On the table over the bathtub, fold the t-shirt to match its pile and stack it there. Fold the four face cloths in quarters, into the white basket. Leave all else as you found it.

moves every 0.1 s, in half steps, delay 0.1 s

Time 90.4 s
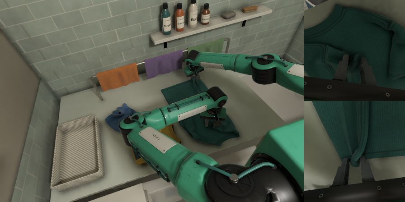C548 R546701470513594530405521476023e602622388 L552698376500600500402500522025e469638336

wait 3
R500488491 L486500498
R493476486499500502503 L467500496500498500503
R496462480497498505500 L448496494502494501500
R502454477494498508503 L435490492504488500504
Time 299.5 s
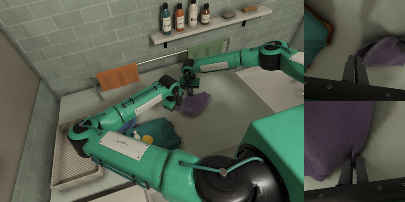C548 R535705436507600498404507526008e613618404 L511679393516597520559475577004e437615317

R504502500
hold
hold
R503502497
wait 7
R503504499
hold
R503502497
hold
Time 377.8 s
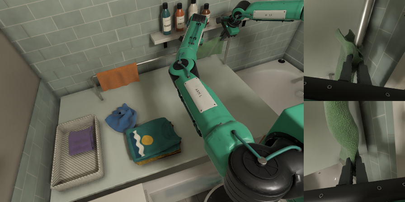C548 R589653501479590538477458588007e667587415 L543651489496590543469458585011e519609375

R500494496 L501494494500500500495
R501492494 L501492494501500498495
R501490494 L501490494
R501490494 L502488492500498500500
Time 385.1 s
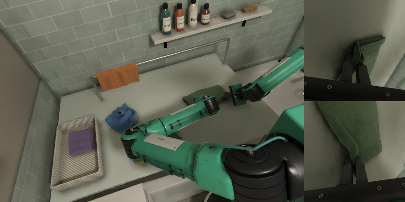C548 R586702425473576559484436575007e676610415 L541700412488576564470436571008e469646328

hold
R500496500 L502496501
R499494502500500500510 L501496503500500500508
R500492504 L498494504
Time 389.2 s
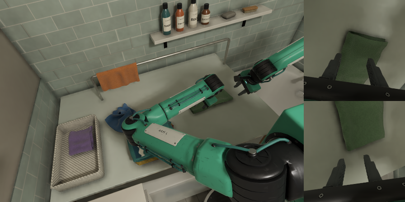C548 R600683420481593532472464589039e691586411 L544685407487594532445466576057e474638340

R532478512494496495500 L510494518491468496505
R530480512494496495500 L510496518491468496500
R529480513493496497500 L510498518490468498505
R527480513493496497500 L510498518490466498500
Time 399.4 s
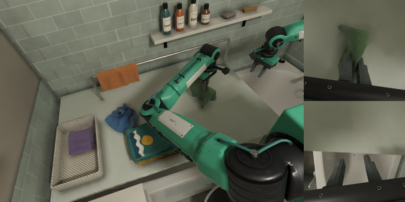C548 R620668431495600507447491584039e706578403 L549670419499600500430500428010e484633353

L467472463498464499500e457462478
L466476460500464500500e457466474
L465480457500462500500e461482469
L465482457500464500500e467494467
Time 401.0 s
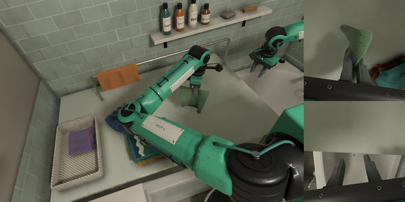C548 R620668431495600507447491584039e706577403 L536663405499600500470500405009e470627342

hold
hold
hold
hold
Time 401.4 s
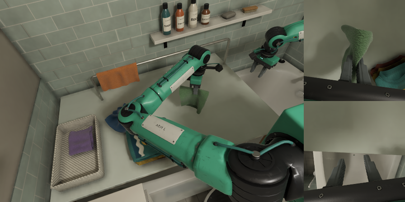C548 R620668431495600507447491584039e706577403 L536663405499600500470500405009e470627342

hold
hold
hold
hold
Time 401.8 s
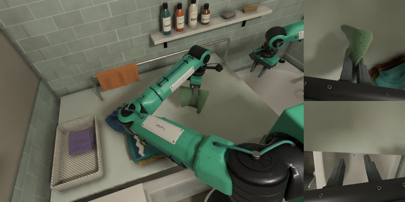C548 R620668431495600507447491584039e706577403 L536663405499600500470500405009e470627342

R503498499 L503498499
R505498498 L504498500 B500502500
R509498500 L509498500 B500505500
R513498501 L511498501 B500507500
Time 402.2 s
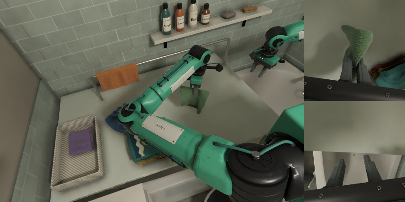C548 R620668431495600507447491584039e706578402 L536663405499600500470499405009e470627342

R514496502 L514498502 B500508500
R516498503 L518498504 B500510500
R522498506 L522498506 B500511500
R523498506e512496492 L522498506 B500512500
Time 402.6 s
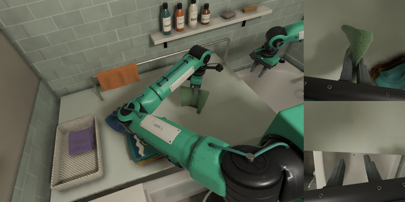C548 R620668431495600507447491584039e706578399 L536663405499600500470499405009e469627344

R523498506e512498492 L524498505 B500514500
R526498505 L526498505 B500515500
R528498506 L528498506 B500515500
R530496507 L530498507 B500515500
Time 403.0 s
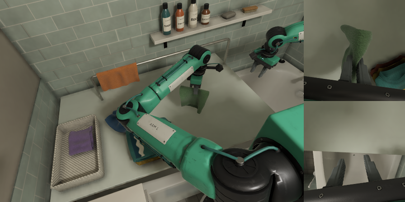C548 R620668431495600507447491584039e704579395 L536663405499600500470500405009e467628346

R532498508 L532498508 B500516500
R530498507 L530498507 B500517500
R528498506 L528498506 B500516500
R528498506 L527498508 B500516500
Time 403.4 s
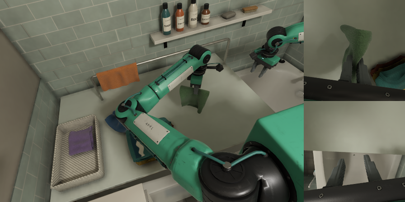C548 R620668431495600507447491584039e702580390 L537663405499600500470499405009e466628348

R528498506 L527498508e520496518 B500515500
R528498506 L528500506e517496515 B500515500
R524498505 L524498505 B500513500
R522498506 L522498504 B500512500
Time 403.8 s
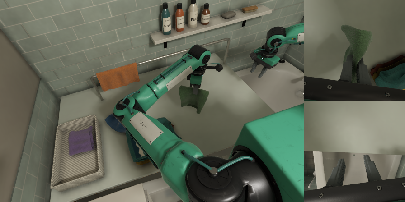C548 R620668431495600507447491584039e701581385 L536663405499600500470499405009e464627350

R520498505 L520498505 B500511500
R518498504 L518498504 B500510500
R513496501 L513498501 B500508500
R511496501 L509498500 B500506500
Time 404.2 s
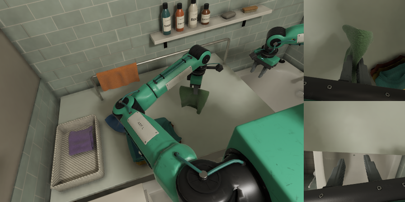C548 R620668431495600507447491584039e699582382 L536663405499600500470499405009e463628351

R506498501 L506498501 B500504500
R504498500 L504498500 B500502500
hold
hold
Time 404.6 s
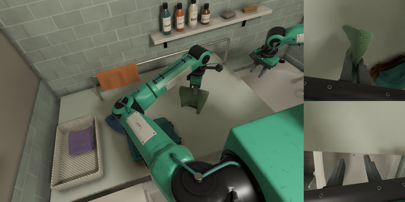C548 R620668431495600507447491584039e699582381 L536663405499600500470500405009e463628351

hold
hold
hold
R496494498 L481488489500496500500e481480493
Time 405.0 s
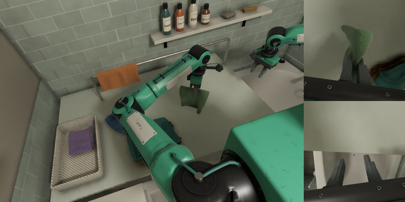C548 R620668431495600507447491584039e699582381 L536663405499600500470500405009e463628351

R496490498e498510504 L461476480500492500500e459462483
R494486499e497514505 L439464470501488498500e441448471
R489484499e495510506 L424458463501486498500e431446458
R487480500 L418462458500486500500e433462449
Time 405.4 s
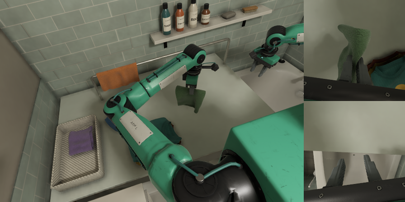C548 R619665432495600507447491584039e699584382 L524657399500600501477501403009e450617344

R484480501 L414470456498484499500e438482443
R483480503501498498500 L413482454496484498500
R482476505 L413492454496486500500
R478474505500496500500 L412498451496488500500
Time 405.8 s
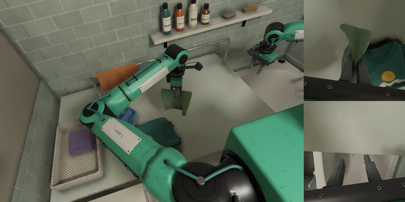C548 R615661433496600507446492584039e696582383 L506653390500600499487499401009e437615330

R473472505502494501500 L413498449496488500500
R472472505 L414500447495488502500
R470472504500496500500 L416500448495488502500
R469472506500494500500 L417498446494488499500e463488423
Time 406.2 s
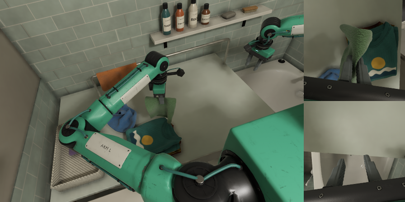C548 R610656434495600508444491582039e692580386 L489653381500600496495496400009e426615313

R469472506500494500500 L418498445494488499500e466486421
R469472501500494500500 L418498443495488502500e471488420
R469474501500494500500 L420498439495488502500e474488418
R469476501498494499500 L424498436492488498500
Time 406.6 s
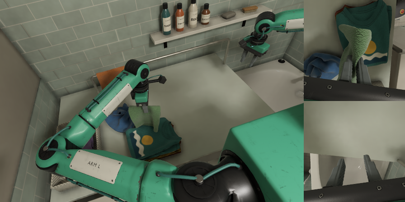C548 R603651435495600507440491579039e687577389 L471653370500600492503492400009e419611295

R470476499497494497500 L426498435492490498500
R470478499497492497500 L430500433491490500500
R470478499499492497500 L432500427491488500500
R470478497498492499500 L436498424492488498500
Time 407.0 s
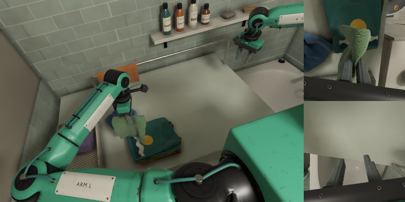C548 R596646436497600505435494576039e680575392 L455653355502599487511486402009e415609276

R470478497496492498500 L438498423492490498500
R470480497497492497500e461484513 L438500423491490500500
R469482497497492497500 L438500425491490500500
R469480495497492497500 L436500424492488498500
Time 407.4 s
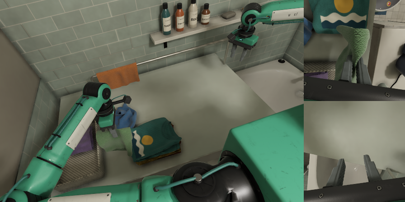C548 R588641436499600502430497572039e673571394 L439653337504598481519480404009e416605257

R470480493498492499500 L436500424492488498500
R467478489498492499500 L437502427491490500500
R466478487498492499500 L436502429491492500500
R466480489498492499500 L434506428490494498500
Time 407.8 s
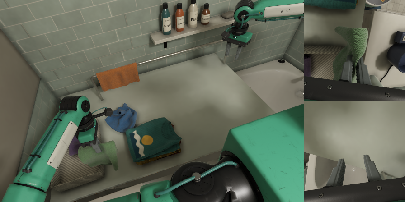C548 R581637434500600500426500567039e666569396 L424654322507597475525474407009e419600242

R465480486500492500497 L434510428492496498500
R463478485500492500500 L432516432492496498500
R463476485500492500500 L432522438490496498500
R466480487500494500500e465486504 L430534455487496499500
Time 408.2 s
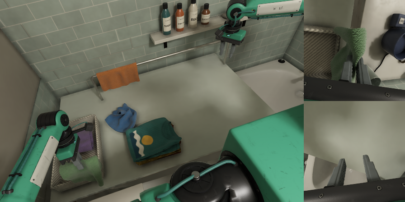C548 R572632431500600500422500563036e659567398 L408658307510595470527468409009e422596233

R472484489500496500500 L433544474484498497500
R481488493 L450542490486500498500
R493492497 L469532501490500498500
L488514503494500499500
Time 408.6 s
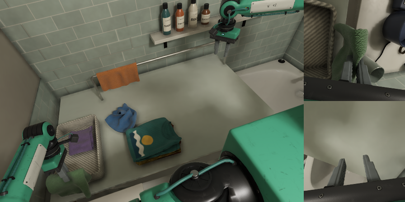C548 R567630430501600500421501561036e655565398 L396667305513591461527459413009e420599239

R503496497 L500502500
hold
hold
hold
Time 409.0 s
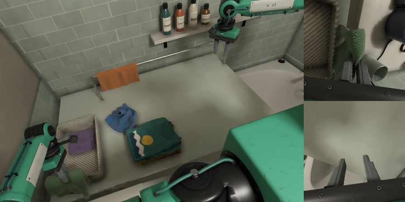C548 R567630430500600500421500561036e655565398 L396668305513591460527458413009e419599240

R503500499
R504500500 L504496500
R507500499 L506496501
hold
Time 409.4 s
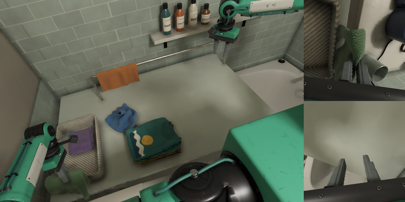C548 R567630430500600500421500561036e655565398 L396668305513591460527458413009e419599240

hold
hold
hold
hold
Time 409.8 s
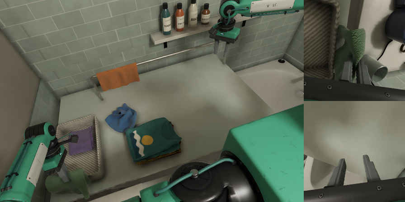C548 R567630430500600500421500561036e655565398 L396668305513591460527458413009e419599240

hold
hold
hold
L500500504496500500500
L499504513492500498500
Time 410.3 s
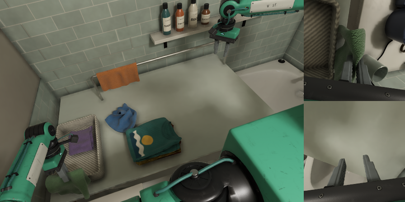C548 R567630430500600500421500561036e655565398 L396668305513591460527458414009e419600241

L497510521490500498500
L495512524488500497500
L495512526486502496500
L495512526486502496500
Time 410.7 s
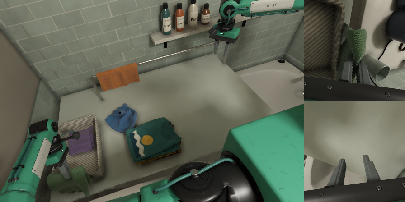C548 R567630430500600500421500561036e655565398 L395671311515586452525450418009e417605250

L495514526486500496500e490520559
L493514525486500498500
L492512527487500499500
L495514526490500498500
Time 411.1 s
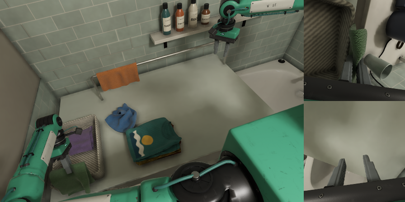C548 R567630430500600500421500561036e655565398 L393675317517581444524441423009e415609262

L495514526490500498500
L493516525490500498500
L493516525492500498500e501512560
L495514526492502498500e503502556
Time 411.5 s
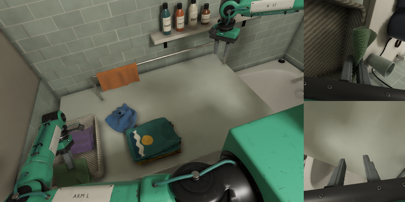C548 R567630430500600500421500561036e655565398 L391678322519577439523436427009e416613273

L497510521494502499500e502502547
L499506513496500498500e504506535
L500500504e502502519
hold
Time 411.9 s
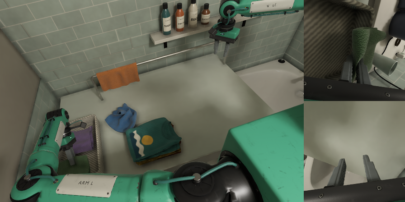C548 R567630430500600500421500561036e655565398 L390680326520574436522433429009e416613279

hold
hold
hold
R503500499
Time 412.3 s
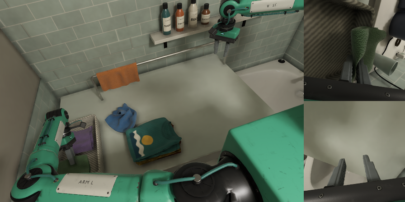C548 R567630430500600500421500561036e655566398 L390681326520574436522433429009e416613279

hold
L502498501
L499498506
L498500514
L496502522498500499500
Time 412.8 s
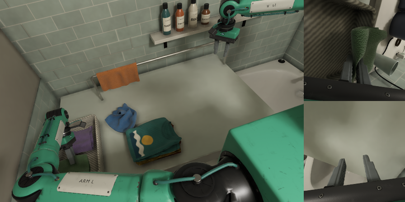C548 R567630430500600500421500561036e655566398 L389681328520574436522433429009e416613281

L495504526
L492506527
L493508525499500502500
L495510524
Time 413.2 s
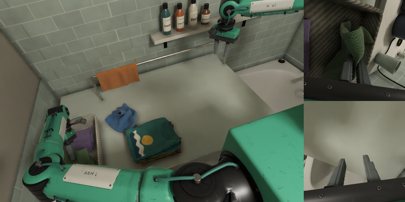C548 R567630430500600500421500561036e655566398 L387683334520574436522433429009e418616289

L495512524
L494514523
L494516522
L496518518
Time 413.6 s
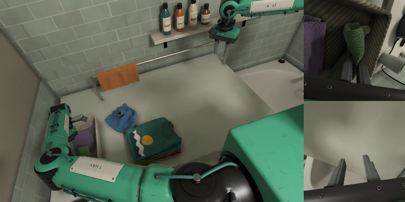C548 R567630430500600500421500561036e655566398 L386687340520574436522433429009e420618298

L498522514
L499526506
L502528501
L503528497
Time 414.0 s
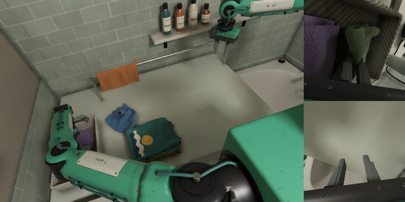C548 R567630430500600500421500561036e655566398 L385693342520574436522433429009e423622303

L504526495
L504518495
L503510497
L503504497
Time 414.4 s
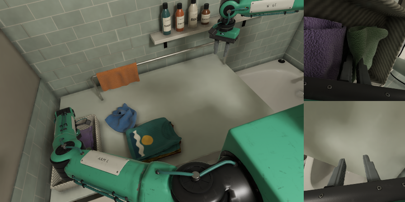C548 R567630430500600500421500561036e655566398 L385697342520574436522433429009e424624304

hold
hold
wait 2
L504496495
hold
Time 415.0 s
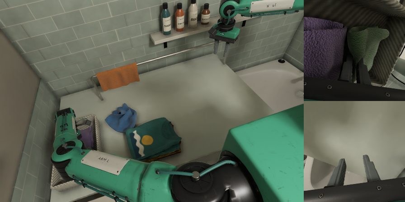C548 R567630430500600500421500561036e655566398 L385698341520574436522433430009e424625304

hold
hold
L504496495500500500508
L505494494500500500512e502494505
L504492491
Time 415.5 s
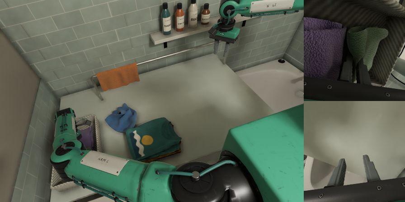C548 R567630430500600500421500561036e655565398 L385697341520574436522433429009e423624303

L504490491500500500525
L507490490
L506488492500500500531
L506490492
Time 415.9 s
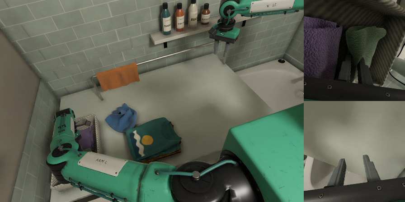C548 R567630430500600500421500561036e655565398 L386696339520574436522433429040e422622300

L505492494
hold
L503496499
hold
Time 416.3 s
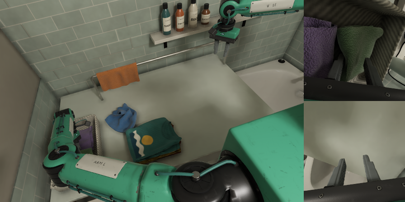C548 R567630430500600500421500561036e655565398 L386695338520574436522433429040e422622299

hold
L502490505
L499484513
L495478520
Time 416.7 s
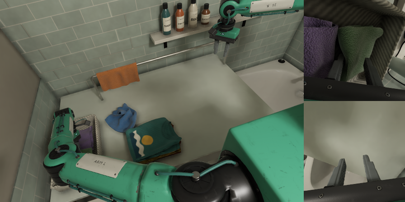C548 R567630430500600500421500561036e655565398 L386694340520574436522433429040e422621301

L493476525
L493476530
L493476530
L495474526502500501500
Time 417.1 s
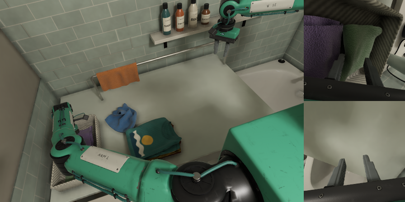C548 R567630430500600500421500561036e655565398 L383689346520574436522433429040e425621309

L497472521505500503500
L501470512515500507500
L505468503526500510500
L511466496533500511500
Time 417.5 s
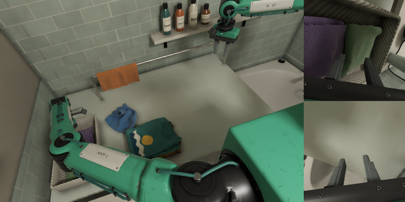C548 R567630430500600500421500561036e655565398 L383683350516583447525444421040e422617303

L516466499533500511500
L522466501531500510500
L524466500529500509500e484474429
L523468497525498507500
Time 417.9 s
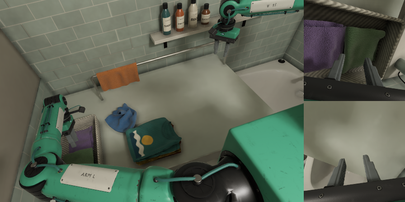C548 R567630430500600500421500561036e655565398 L387676350509594467528465410040e416611284

L524470496523498506500
L525470494523500506500
L526470492523500506500
L520476494517500506500
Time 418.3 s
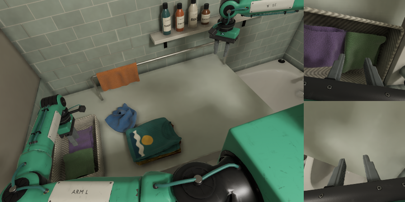C548 R567630430500600500421500561036e655565398 L392670348505598483530483406040e415607269

L515484496512500503500
hold
L503496497
hold
